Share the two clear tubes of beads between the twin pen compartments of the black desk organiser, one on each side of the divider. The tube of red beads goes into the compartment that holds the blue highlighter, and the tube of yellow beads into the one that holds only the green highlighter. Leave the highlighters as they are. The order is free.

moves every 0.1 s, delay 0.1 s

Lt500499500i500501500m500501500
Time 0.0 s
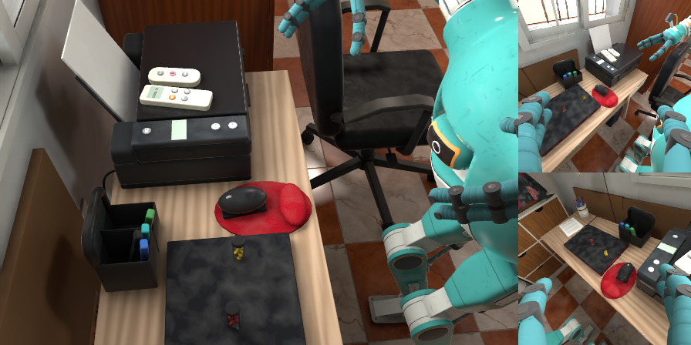C550 R529630434459562433424517562126t500425646i512574647m488574647e582611540 L564603338439553559567495574126t500575645i512426647m488426647e610637266

L499504499501501501500t500491500i500509500m500509500
L496510498502502501500t500488500i500512500m500512500
L492518497504504502500t500489500i500511500m500511500
L488526495506506504500t500492500i500511500m500511500
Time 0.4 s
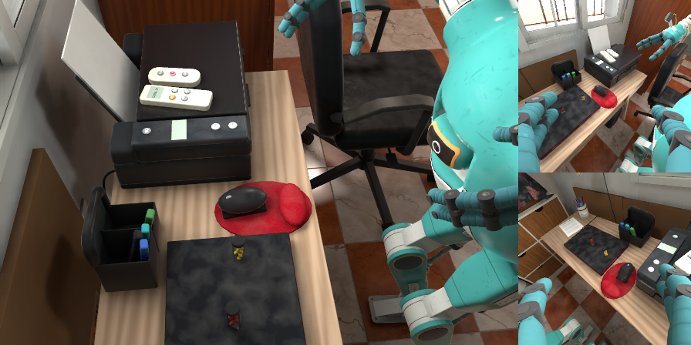C550 R529630434459562433424517562126t500425646i512574647m488574647e582611540 L563606337440551561569494573112t500565646i512436647m488436647e609640266

L484536494508507505500t500493500i500511500m500511500
L480542493508507505500t500494500i500511500m500511500
L477545494508507504500t500494500i500511500m500511500
L475545495507505502500t500494500i500511500m500511500e507554525
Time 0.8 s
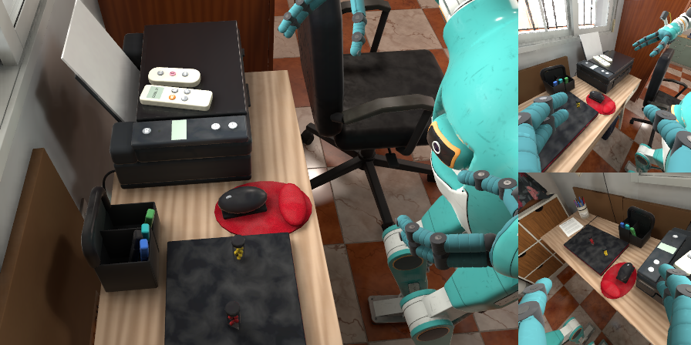C550 R529630434459562433424517562126t500425646i512574647m488574647e582611540 L555622335444540572576491564091t500557646i512448647m488448647e609665270

L473544496504502499500t500493500i500511500m500511500
L471543496502499497500t500492500i500504500m500504500
L469539498499496494500t500491500i500505500m500505500
L467537501497492491500t500491500
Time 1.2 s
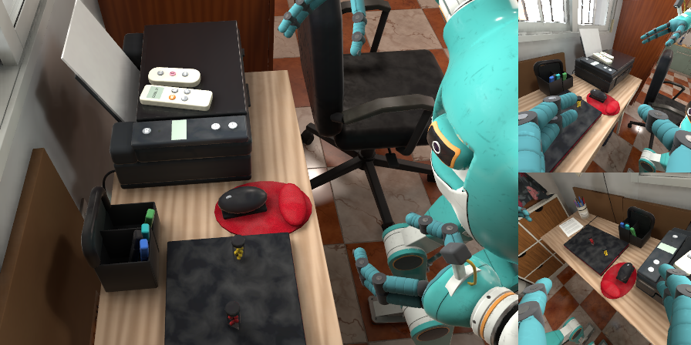C550 R529630434459562433424517562126t500425646i512574647m488574647e582611540 L542642333446536576577485562073t500549646i512458647m488458647e611684280

L469530503494488490500t500501500i500501500m500501500
L472524503493486489500t500494499i500508499m500508499
L476518504492486489500t500497500i500502500m500502500
L477515504492486489500i500501500m500501500
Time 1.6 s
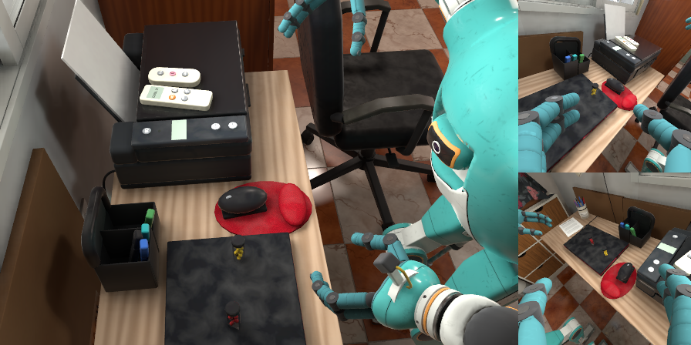C550 R529630434459562433424517562126t500425646i512574647m488574647e582611540 L529655334441551563563480575063t500543646i512463647m488463647e610683279

L478513505492486489500t500494500i500503500m500503500
L480512505492486489500t500498500i500498500m500498500
L480512506492486490500
L480513506492486490500
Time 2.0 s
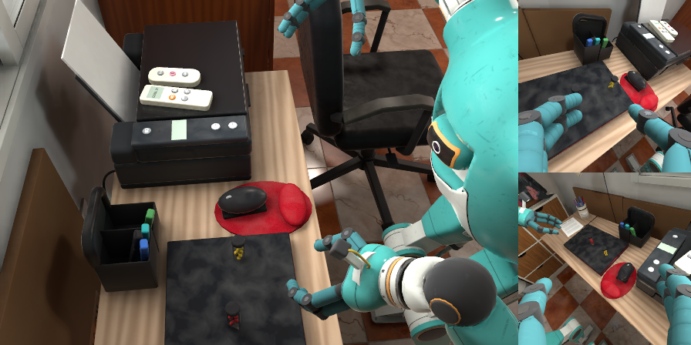C550 R529630434459562433424517562126t500425646i512574647m488574647e582611540 L520661335440567544543481588057t500538646i512464647m488464647e603669273

L479514505492486490500i500499500m500499500
L479515505492486491500e463477504
L479517505492486492500e459488511
L478519505492486492500
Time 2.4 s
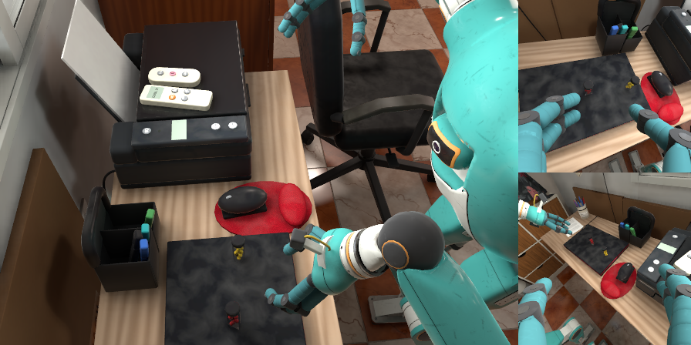C550 R529630434459562433424517562126t500425646i512574647m488574647e582611540 L511668337443579522521488597059t500539646i512462647m488462647e588656272

L478523504493486492500
L479525504494487493500
L482526503495489495500
L486525502496492496500
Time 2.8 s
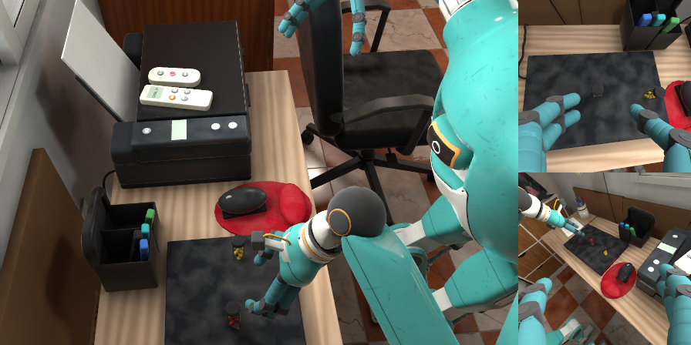C550 R529630434459562433424517562126t500425646i512574647m488574647e582611540 L501678338450587503499496600059t500539646i512462647m488462647e571656279

L490521501497494497500
L494515501498496499500
L497509500499497500500
L499504500500499500500
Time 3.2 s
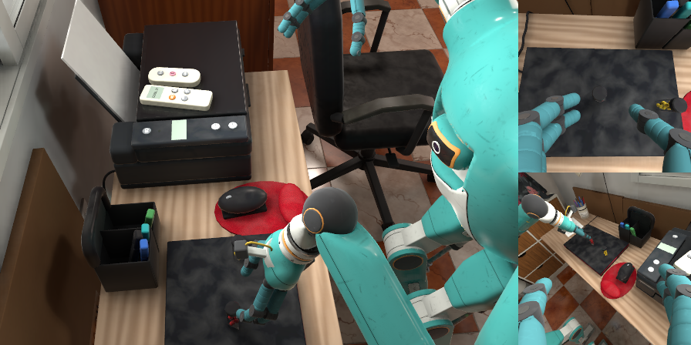C550 R529630434459562433424517562126t500425646i512574647m488574647e582611540 L498686338453588496491500600059t500539646i512462647m488462647e566660284

hold
hold
L500500500t500499500i500501500m500501500
L497503499t500495500i500505500m500505500
L494507497
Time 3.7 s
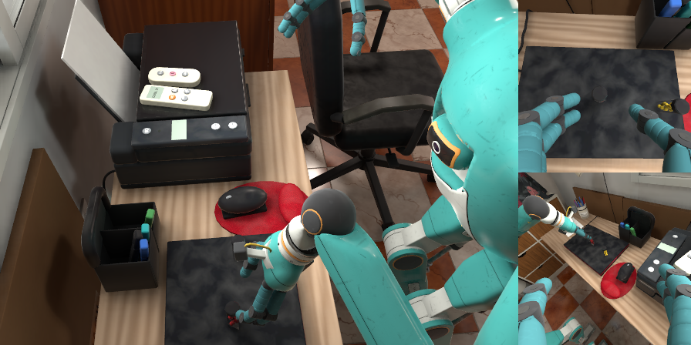C550 R529630434459562433424517562126t500425646i512574647m488574647e582611540 L497687338453588496490500600059t500538646i512462647m488462647e566661284

L492512497t500495500i500505500m500505500
L491516497t500494500i500505500m500505500
L492516497t500494500i500505500m500505500
L494514499t500494500i500505500m500505500
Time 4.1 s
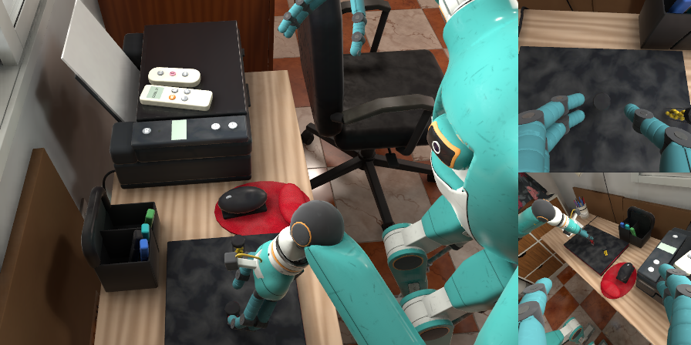C550 R529630434459562433424517562126t500425646i512574647m488574647e582611540 L494693337454588496491500600046t500532646i512468647m488468647e566663285

L496510499t500494500i500505500m500505500
L497507500t500494500i500505500m500505500
L499504500t500494500i500505500m500505500
Lt500494500i500505500m500505500
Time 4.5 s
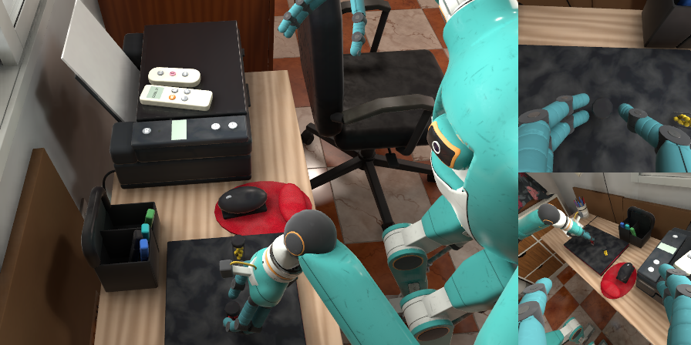C550 R529630434459562433424517562126t500425646i512574647m488574647e582611540 L492697336453588495491500600033t500524646i512474647m488474647e567665285

L500500500t500494500i500505500m500505500
Lt500494500i500505500m500505500
Lt500494500i500505500m500505500
Lt500494500i500505500m500505500
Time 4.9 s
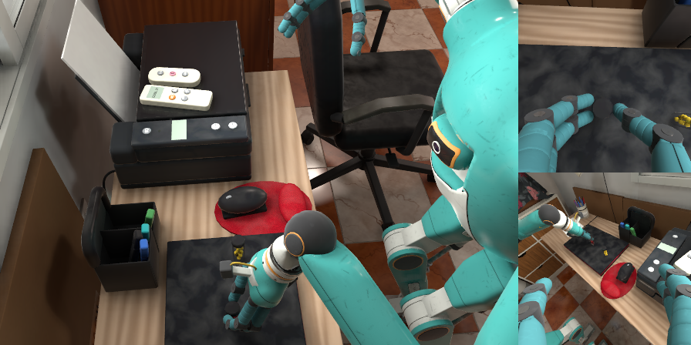C550 R529630434459562433424517562126t500425646i512574647m488574647e582611540 L492697336453588495491500600021t500518646i512479647m488480647e567665285

Lt500500499i500501500m500505500
Lt500497499i500502499m500501500
Lt500493497i500506498m500503498
Lt500488496i500508498m500505498
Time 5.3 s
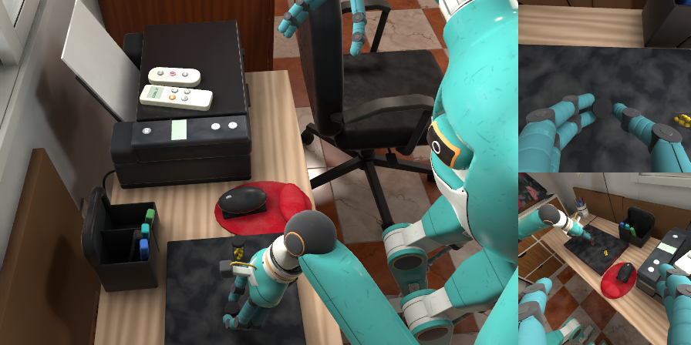C550 R529630434459562433424517562126t500425646i512574647m488574647e582611540 L492697336453588495491500600019t500517646i512480647m488482647e567665285

L500499500t500488495i500509497m500507497
L499494501t500489496
L497487503i500510497m500507498
L494479506500499500500
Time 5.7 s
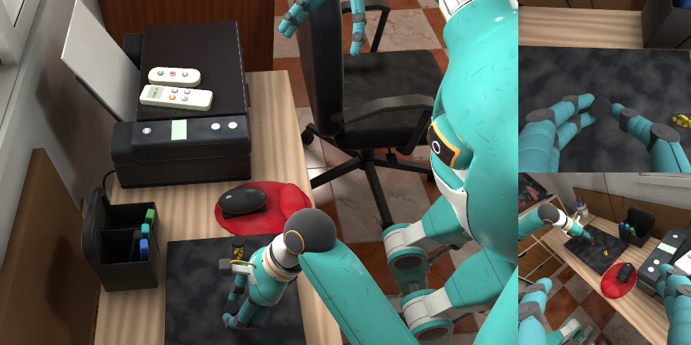C550 R529630434459562433424517562126t500425646i512574647m488574647e582611540 L492695337453588495491500600016t500515645i512480647m488483646e567664285

L491472511500498500500
L485467518500494499500
L480466525500489499500e461476529
L475470531499485499500e458464533
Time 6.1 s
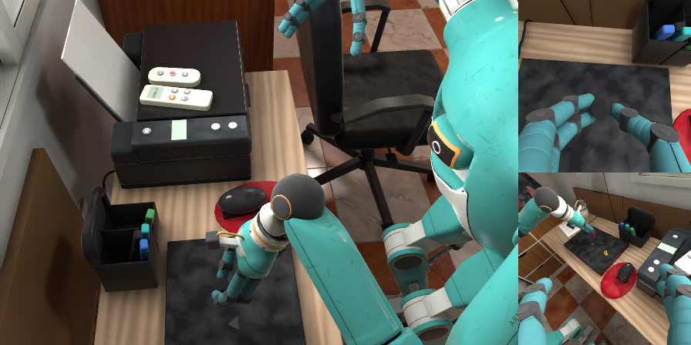C550 R529630434459562433424517562126t500425646i512574647m488574647e582611540 L487683343454589493484499599016t500515646i512480647m488483646e558660291

L473474533499483500500e460459536
L474480532499484501500e467463537
L476484529499487501500e474467536
L479489525500490501500t500489496i500511497m500507498e482475531
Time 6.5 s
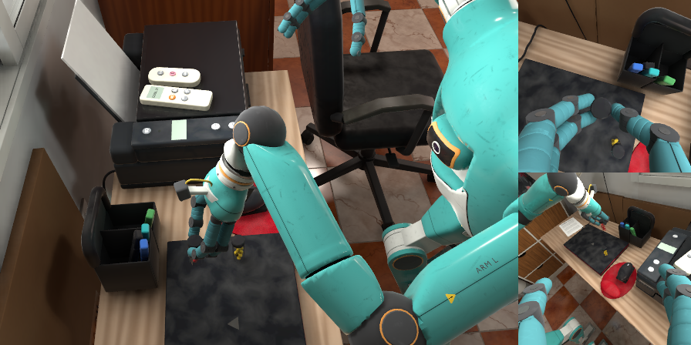C550 R529630434459562433424517562126t500425646i512574647m488574647e582611540 L475673356457588481461501592016t500515646i512480647m488483646e541644306

L483493520500492501500i500511496e487485526
L488495514500495501500
L492497510500497501500
L496497505
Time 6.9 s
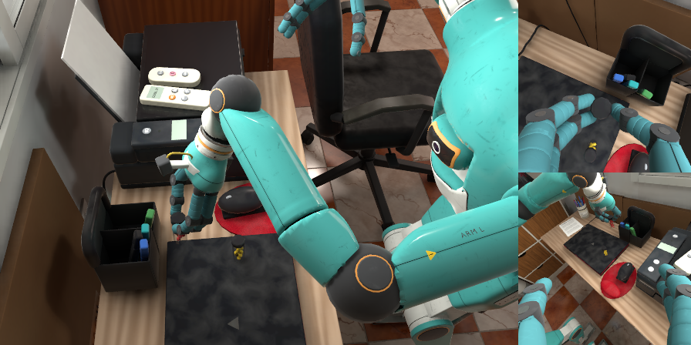C550 R529630434459562433424517562126t500425646i512574647m488574647e582611540 L469670364459588477451500587016t500515646i512480647m488483646e535637318

hold
hold
L493500500t500490496i500509497m500506498
L485500500t500491496m500505498
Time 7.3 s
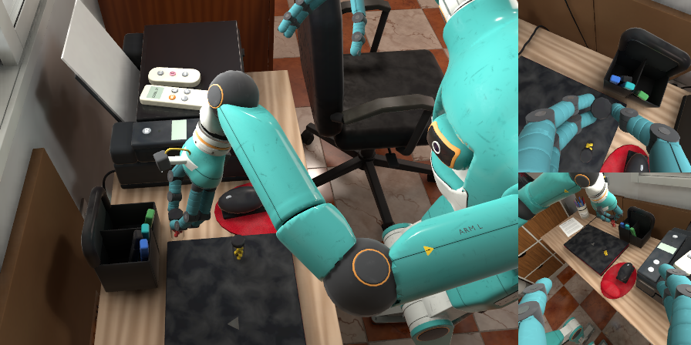C550 R529630434459562433424517562126t500425646i512574647m488574647e582611540 L468669365458588477451500587016t500515646i512480647m488483646e534636320

L475500500t500492497i500508498
L467500500
L460501500t500493498m500504499
L458504501
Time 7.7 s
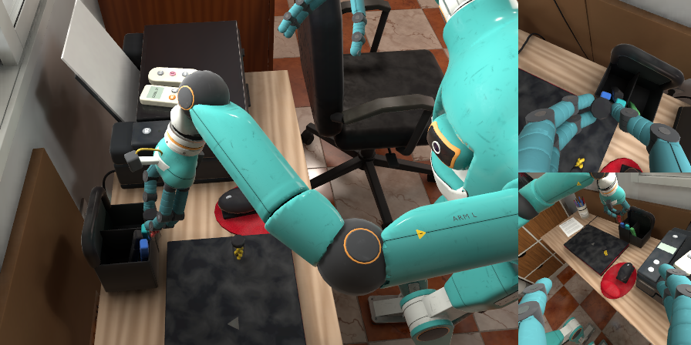C550 R529630434459562433424517562126t500425646i512574647m488574647e582611540 L456669364459588477451500587017t500515646i512479647m488483646e532634326

L460512501
L464521500
L474529499
L484531500
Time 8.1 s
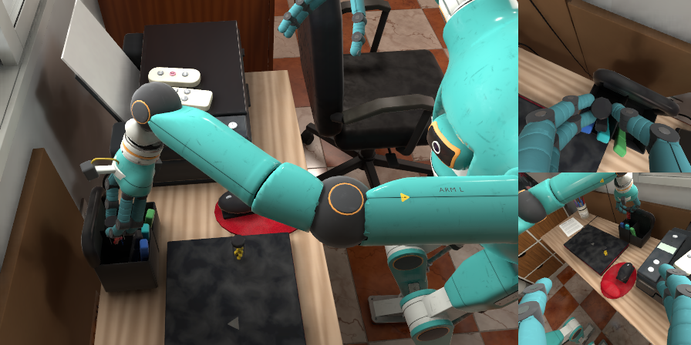C550 R529630434459562433424517562126t500425646i512574647m488574647e582611540 L440676364460588477451500587017t500515646i512480647m488483646e529633342

L491529500i500507498
L494523500
L496519500
L497516500
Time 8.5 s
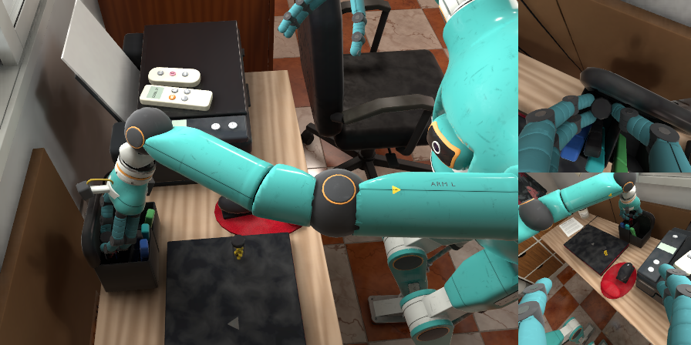C550 R529630434459562433424517562126t500425646i512574647m488574647e582611540 L436688364459588476451500587017t500515646i512480647m488483646e529638349

L497514500
L498511499
L499506500
hold
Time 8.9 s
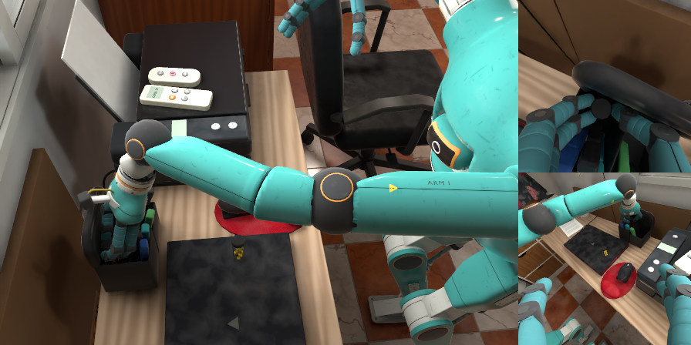C550 R529630434459562433424517562126t500425646i512574647m488574647e582611540 L435693364459588476451500587017t500515646i512480647m488483646e529641352

hold
hold
Lt500497499i500504499m500502500
Lt500499500i500501500m500501500
Lt500502500i500498500m500498500
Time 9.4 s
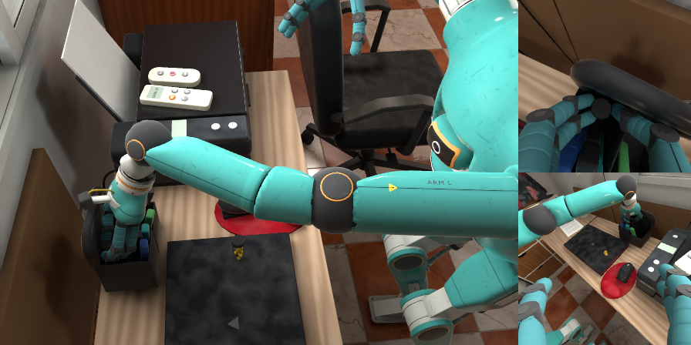C550 R529630434459562433424517562126t500425646i512574647m488574647e582611540 L435694364459588476451500587018t500516646i512479647m488482647e529641352

Lt500503500i500497500m500497500
Lt500503500i500496500m500496500
hold
Lt500504500i500501500m500499500
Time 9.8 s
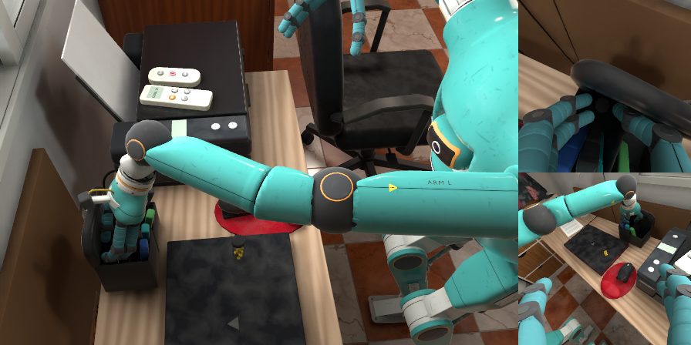C550 R529630434459562433424517562126t500425646i512574647m488574647e582611540 L435693364459588476451500587024t500519646i512476647m488479647e529641352

Lt500503499i500504499
Lt500502499m500501500
hold
Li500501500
